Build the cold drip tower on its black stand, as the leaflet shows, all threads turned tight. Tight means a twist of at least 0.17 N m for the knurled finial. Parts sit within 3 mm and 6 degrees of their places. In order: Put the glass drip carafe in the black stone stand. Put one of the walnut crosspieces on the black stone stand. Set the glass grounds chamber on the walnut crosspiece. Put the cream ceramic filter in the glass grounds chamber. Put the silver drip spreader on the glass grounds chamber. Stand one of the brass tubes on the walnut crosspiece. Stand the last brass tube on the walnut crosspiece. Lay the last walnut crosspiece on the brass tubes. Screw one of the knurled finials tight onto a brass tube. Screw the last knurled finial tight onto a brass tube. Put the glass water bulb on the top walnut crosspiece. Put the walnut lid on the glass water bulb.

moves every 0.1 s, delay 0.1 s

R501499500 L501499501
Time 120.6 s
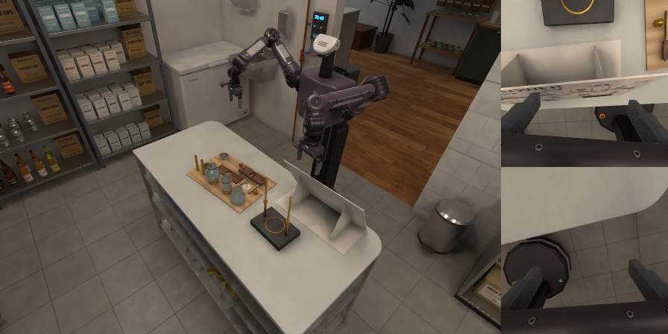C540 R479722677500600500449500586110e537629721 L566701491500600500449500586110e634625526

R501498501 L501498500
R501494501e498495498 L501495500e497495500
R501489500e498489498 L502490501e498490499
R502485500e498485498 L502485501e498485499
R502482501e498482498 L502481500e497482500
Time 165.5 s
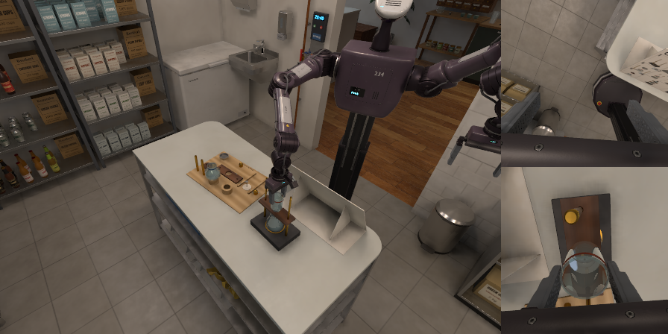C540 R531720460501600500422500438055e536624529 L674642417500600500413500549110e715567482

R500507502500500500514
R500503503
hold
R500500502
hold
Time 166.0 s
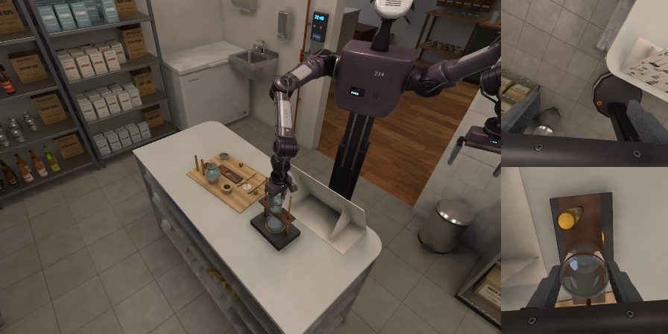C540 R531725460501600500422501438063e537626529 L674642417500600500413500549110e715567482

hold
hold
hold
R500492503
R500483503
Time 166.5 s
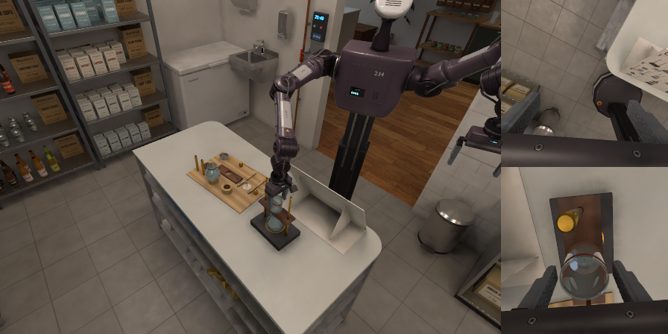C540 R531725460501600500422501438069e537626528 L674642417500600500413500548110e715567482

R500471503
R499461505499500500463
R496455512e489472511
R493456520e488467516 Le497500495
R489463528e487467521
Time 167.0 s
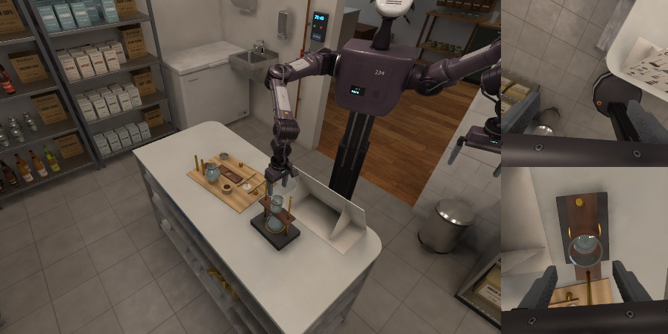C540 R530706463500600499422500438068e531616534 L674642417500600500413500548110e715566482

R486473536501500500500e485476527
R482483541e482485534
R480496546
R479506547
R478514546
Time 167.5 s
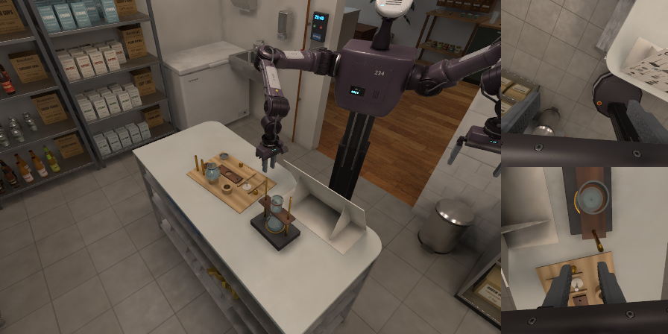C540 R522696481500600499422500438032e521604553 L674642418500600500413500548110e715566482

R479522543
R481527540
R482531538
R483534536
R484536534
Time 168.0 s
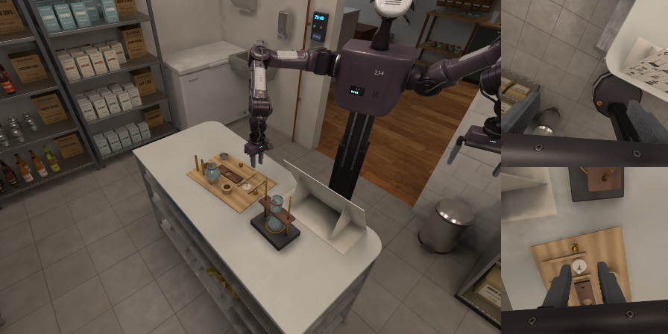C540 R510709504500600500422500438032e514610573 L674642418500600500413500548110e715566482

R485538533
R487540531
R488541528e500520508
R489543526
R491544524
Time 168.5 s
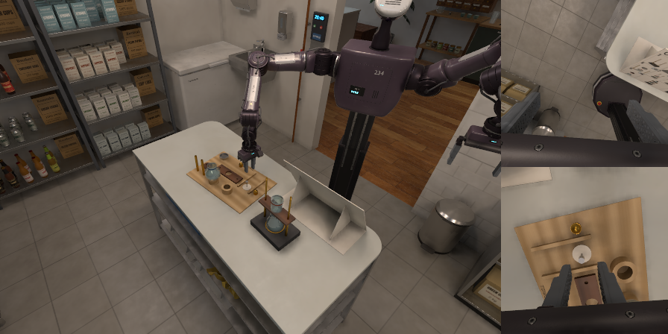C540 R501734523500600500422500438032e513620582 L673642418500600500413500548110e715566481

R493543519
R496539513
R499529507
R500517503
R501507500
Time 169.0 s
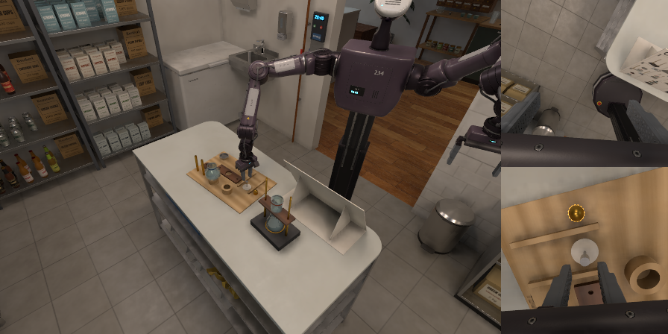C540 R498755530500600500422500437032e514629579 L673642418500600500413500548110e715566481

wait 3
R500499501
hold
R501499500
R501499500
R501499500
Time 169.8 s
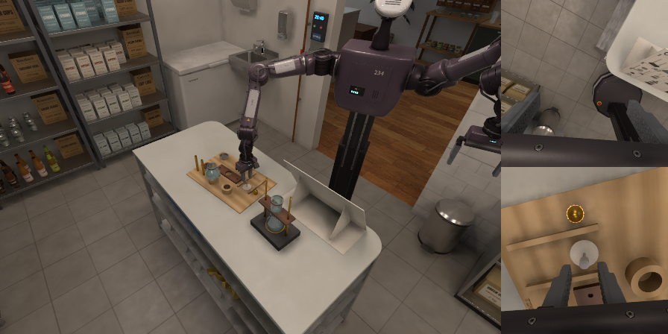C540 R498756530500600500422500438032e514631579 L673642418500600500413500548110e715566481

hold
hold
R501505501500499500500
R501512501
R501514501
R501512501
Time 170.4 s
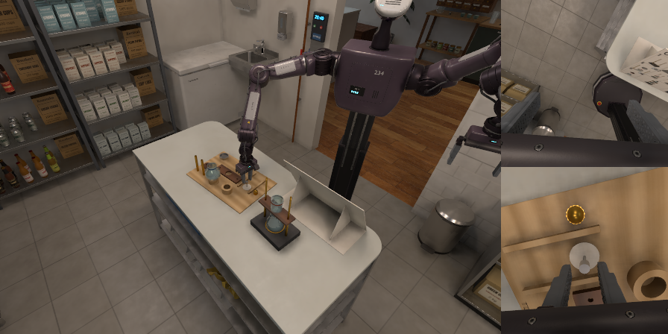C540 R498759530500600500422500437032e515632577 L674642418500600500413500548110e715566481

R501507501
hold
R501499501
R501499501500500501474
hold
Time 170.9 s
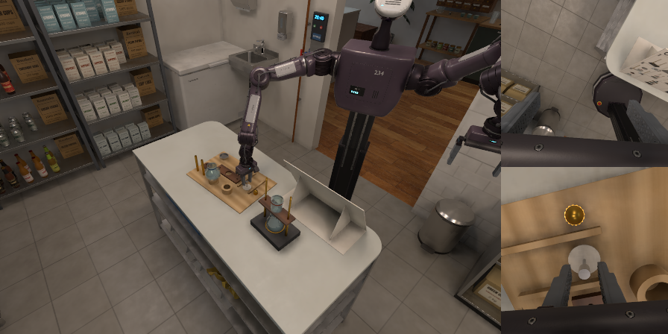C540 R498762530500600500422500437032e515634575 L673642418500600500413500549110e715566481

hold
hold
hold
hold
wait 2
R501493501
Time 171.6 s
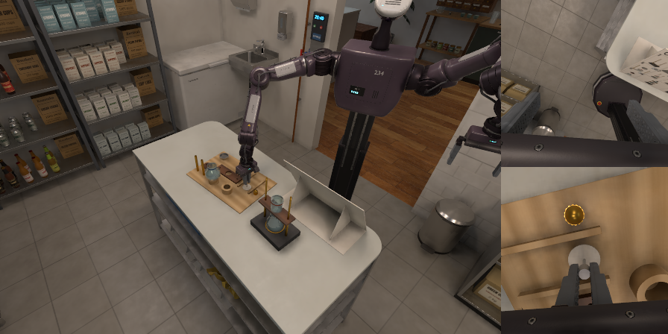C540 R498762530500600500422500437013e515634575 L673642418500600500413500548110e715566481

R501484500
R503472498
R506462495
R510456491
R515455486
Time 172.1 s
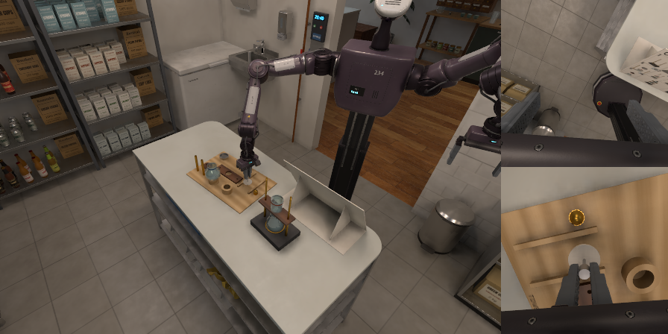C540 R499751529499600499422499437013e514628581 L673642418500600500413500549110e715566482

R518455481e498483497
R520457479
R522459477
R522460475
R523462473
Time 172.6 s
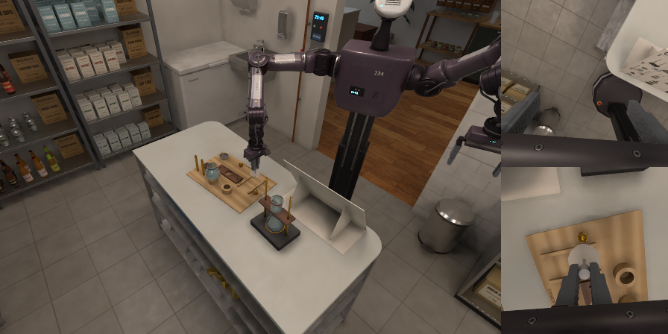C540 R510725517499600500422499437013e513620583 L673642418500600500413500548110e715567482

R523463473
R523464471
R523466469e505484467
R522469466e508479462
R521471463e512475459
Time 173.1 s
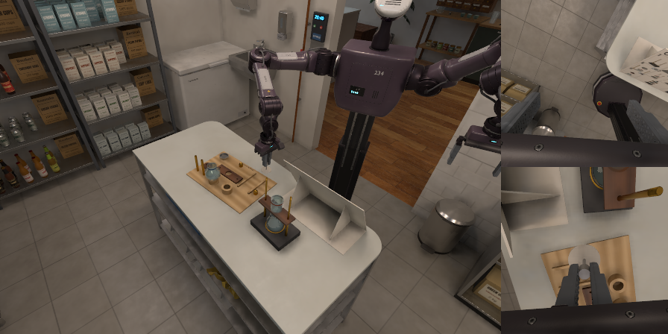C540 R522705500499600500422500437013e514613571 L673642418500600500413500548110e715567482

R520476460e516478456
R517481458e518487456
R512491456e521497454
R507500455e524504453
R503511457e526510455
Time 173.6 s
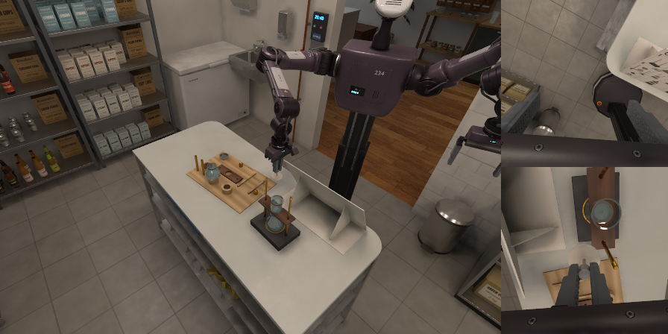C540 R531696479500600501422500437013e523604549 L674642418500600500413500548110e715567482

R500519463
R498524475
R497526486
R498519496
R499511501
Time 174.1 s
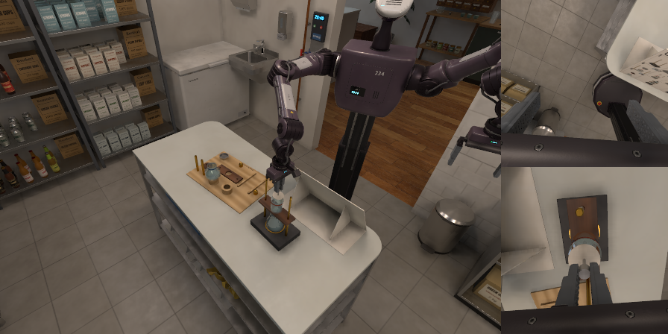C540 R532707460500600500422500437013e534611531 L674643417500600500413500549110e715566482

R499505503
R499502502
R500501502
hold
hold
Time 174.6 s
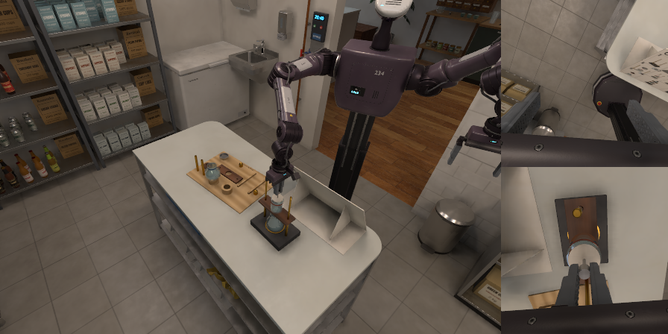C540 R531710460500600500422500437013e535613530 L674642418500600500413500548110e715566482

hold
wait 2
R500499503
R500499503
hold
hold
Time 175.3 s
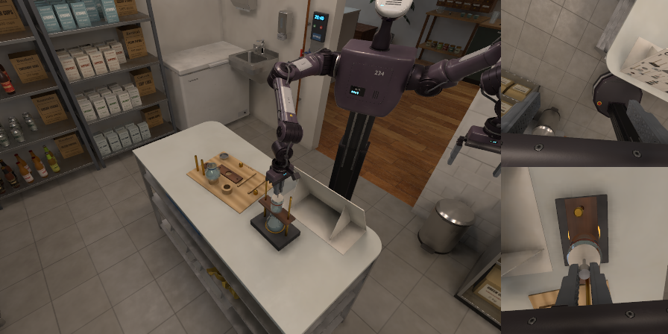C540 R531710460500600500422500437013e534613530 L674642417500600500413500549110e715566482

R499502502
R499505503
R500507503
R500506502
R500503502
hold
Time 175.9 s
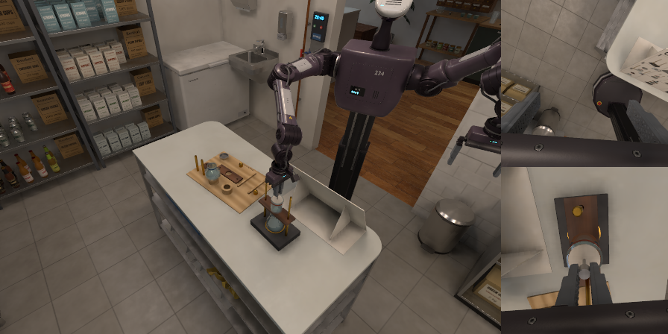C540 R531713460500600500422500437013e535615530 L674642417500600500413500548110e715566482

hold
R500505502
R500511502
R500515502
R500517502
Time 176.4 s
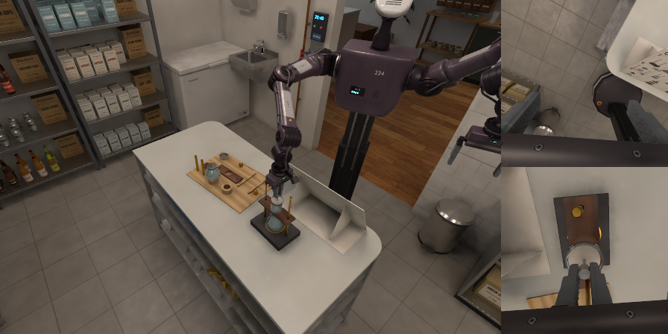C540 R531715460500600500422500437013e535617530 L674642418500600500413500549110e715566482

R500517502
R500516502
R501513502
R500508502500500500510
R500503502500500500506
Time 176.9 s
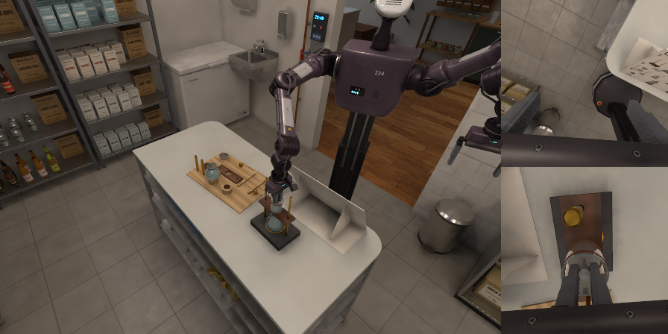C540 R531725460500600500422500437013e537622528 L674642417500600500413500549110e715566482

hold
hold
hold
hold
hold
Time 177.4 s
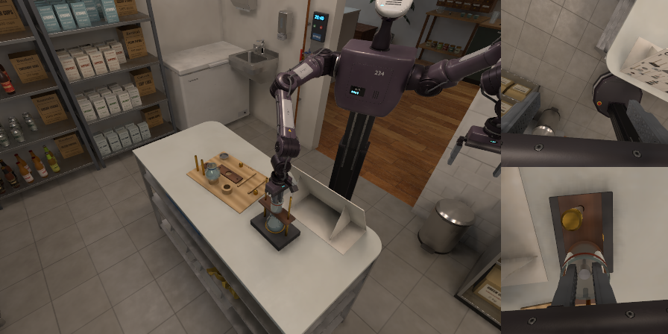C540 R531726460499600500422500437019e537623528 L674642417500600500413500548110e715566482

hold
R500493502
R500485502
R500472503
R499462505500500500540e495475504
R496456510500500500540e493471509
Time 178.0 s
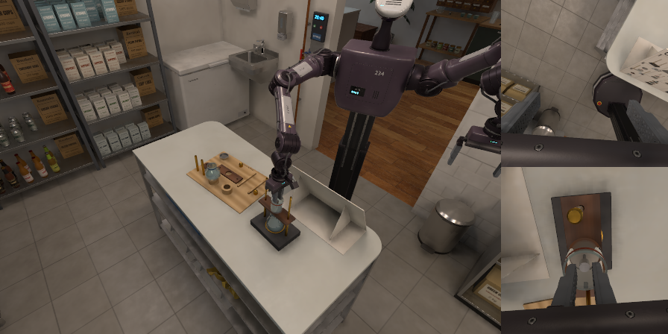C540 R531721460500600500422500437019e536619529 L674642417500600500413500548110e715566482

R493455516500500500540e489475515
R489461524500500500540
R485470532500500500538
R481480539
R479487544
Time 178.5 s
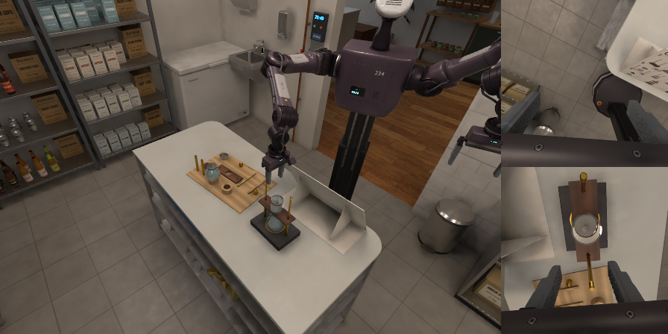C540 R526698470499600499422499437059e526605542 L674642417500600500413500548110e715567482

R478494547
R478500547
R478506547e488503538
R478510547e491503537
R479514545
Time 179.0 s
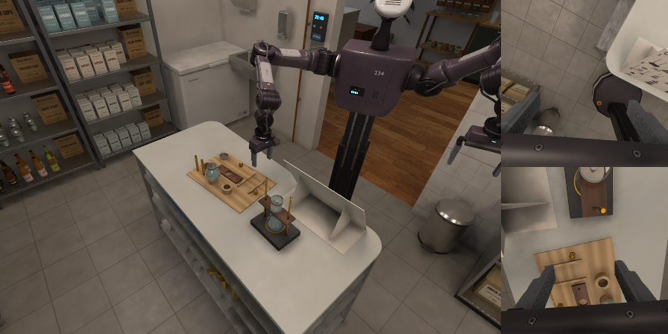C540 R514696495499600499422499437075e516604566 L674642418500600500413500549110e715567482

R479517544
R480520544
R480522542
R481524541
R481524540
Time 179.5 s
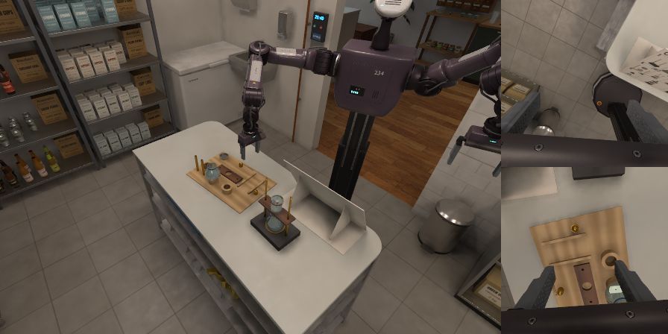C540 R503705517499600500422499437075e514610588 L674642418500600500413500548110e715567481

R480524540
R480524541e504515523
R480523542e504513522
R481522542e505510519
R480520542500500500500e505507515
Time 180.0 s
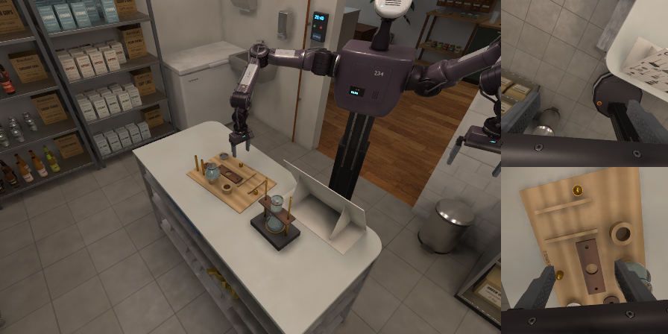C540 R490720541500600500422500437075e516618603 L673642418500600500413500548110e715567482

R480519542e505506513
R480519542e504505511
R481520543
R481520543
R480521541
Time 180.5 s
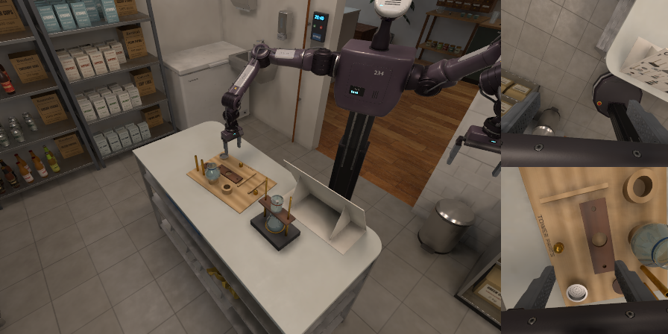C540 R479731562500600500423500437075e519621612 L673642418500600500413500549110e715567481

R481523541
R482524539
R483528537e496513485
R484531534e495518481
R488536529500501500500e496526477
